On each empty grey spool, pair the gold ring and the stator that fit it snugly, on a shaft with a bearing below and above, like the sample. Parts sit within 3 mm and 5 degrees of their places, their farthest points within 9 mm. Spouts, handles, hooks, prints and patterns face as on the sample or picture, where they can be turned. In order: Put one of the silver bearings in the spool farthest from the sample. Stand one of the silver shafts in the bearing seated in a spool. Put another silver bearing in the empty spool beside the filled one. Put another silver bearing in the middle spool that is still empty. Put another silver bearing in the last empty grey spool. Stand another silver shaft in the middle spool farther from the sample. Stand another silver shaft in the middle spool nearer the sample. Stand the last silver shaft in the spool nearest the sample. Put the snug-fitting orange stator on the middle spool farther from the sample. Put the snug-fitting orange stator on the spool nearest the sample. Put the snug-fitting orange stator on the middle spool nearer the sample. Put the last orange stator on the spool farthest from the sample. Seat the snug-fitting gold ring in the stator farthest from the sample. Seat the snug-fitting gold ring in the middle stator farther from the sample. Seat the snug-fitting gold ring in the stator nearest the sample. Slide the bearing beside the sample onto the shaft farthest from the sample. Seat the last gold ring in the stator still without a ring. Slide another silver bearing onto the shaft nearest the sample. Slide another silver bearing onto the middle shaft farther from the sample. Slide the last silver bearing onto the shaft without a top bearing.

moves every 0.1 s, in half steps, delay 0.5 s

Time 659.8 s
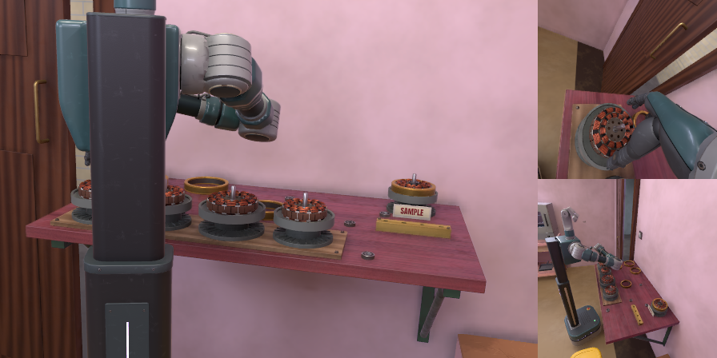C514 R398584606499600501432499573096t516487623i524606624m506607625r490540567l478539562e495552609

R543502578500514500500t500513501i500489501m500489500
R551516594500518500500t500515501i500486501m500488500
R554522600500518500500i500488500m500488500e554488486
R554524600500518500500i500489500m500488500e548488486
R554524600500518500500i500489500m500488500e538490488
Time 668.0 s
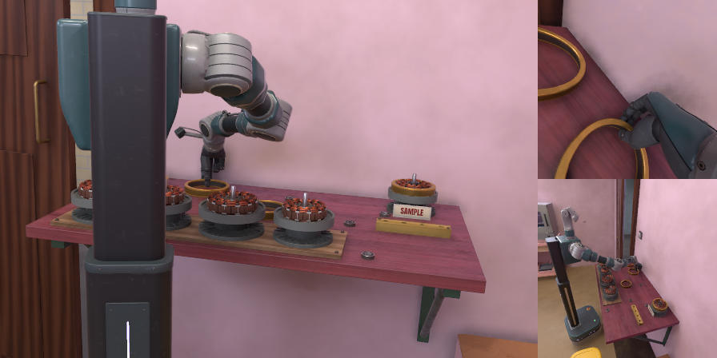C514 R453615702499600501486499599007t515535625i524557626m507556626r490540566l479539559e501550607

R496462501477500498500i498490496r500500497l501501498
R494452500468498496500l501501498
R487446491464498495500r500500497l501501498
R479446481464498495500t502525490i498493497m498489495r500500497l500500498
R467446461476500496500
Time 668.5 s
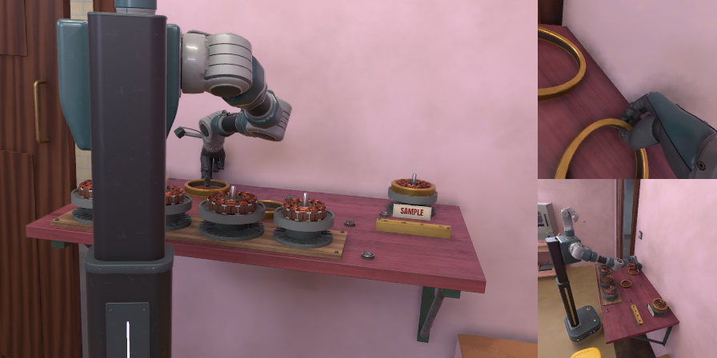C514 R454614702500600497486503599004t515536624i524556625m507555625r490540563l479539557e499549609

R458452443489502499500i498493498r500501497l500500498e531488498
R454460425e554500492
R446460419498504500500e544498493
R436460413i499492497r499501499l500501499
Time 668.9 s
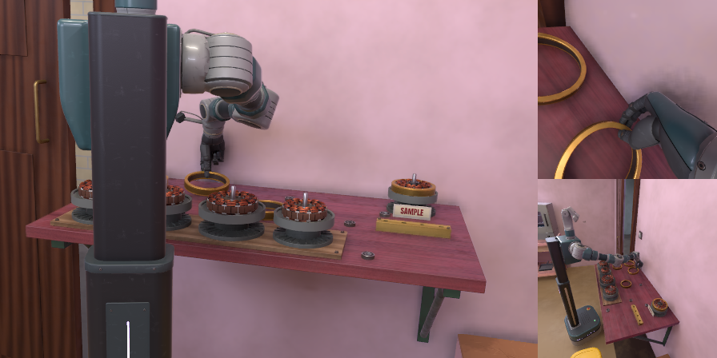C514 R452606701504597476486525596005t515534625i524554624m507555625r490540560l479540554e487540614

R434460414498504499500
R434462412498504499500
R436462413m500490496r500502499l500501499
R436462413498502500500
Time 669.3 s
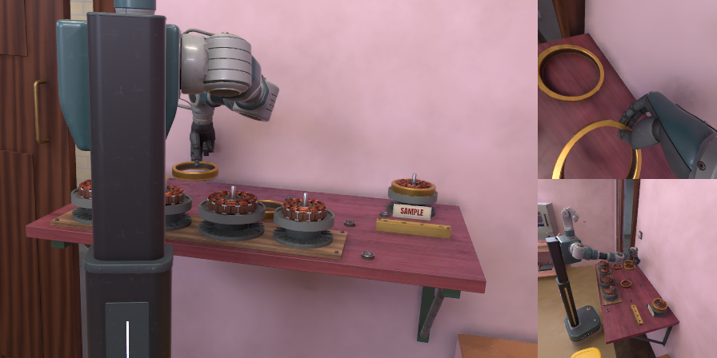C514 R444597689504595469486531594006t516534625i523555625m505555625r490541557l479540552e496539613

R434460414498504500500
R434462414e475492508
R434462414496504499500e470488510
R434466412
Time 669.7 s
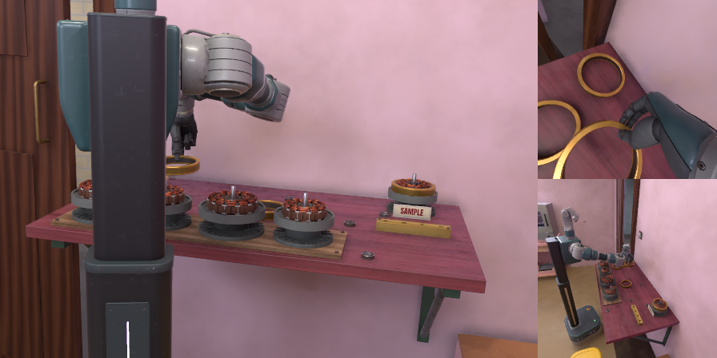C514 R431590671504595469489531595005t515534625i523555625m505555625r490541556l478541551e500540612

R433472410498502500500
R434482412498502500500t501526490
R437494417
R446508427496502499500
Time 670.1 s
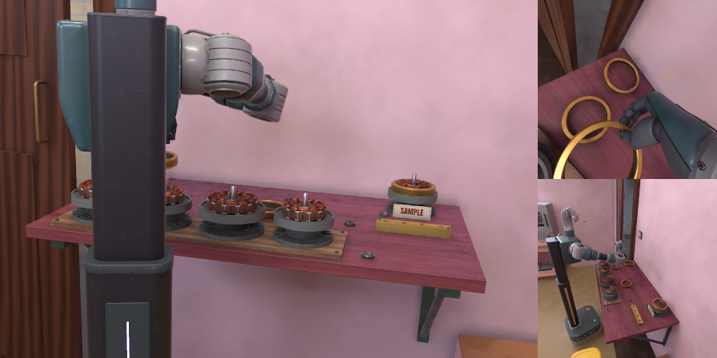C514 R419583653503595470491530595006t516534625i524555625m506555625r490543556l478542551e496539613

R458518441e463510499
R471522458498502500500e478496502
R481518476e488490503
R491510488e493488504
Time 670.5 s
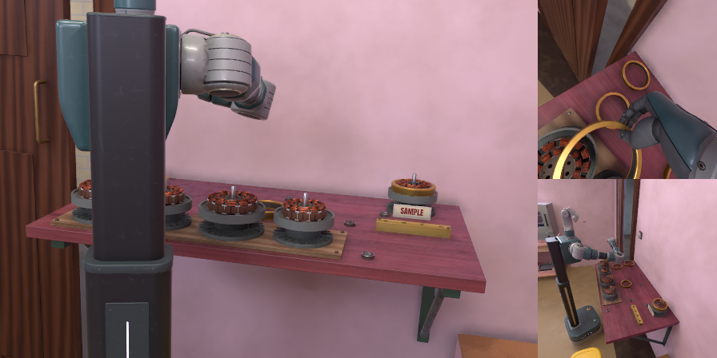C514 R405579636502595470493530595005t515534625i524555625m506555625r490543556l478542551e487540614

hold
R497498497
hold
R499496496496500499500
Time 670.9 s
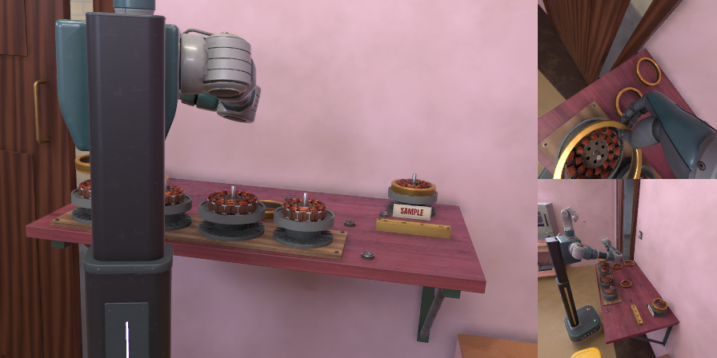C514 R398583625502595469494531595006t515534625i524555625m506555626r490543556l478542551e481540614

R500496498
hold
hold
hold
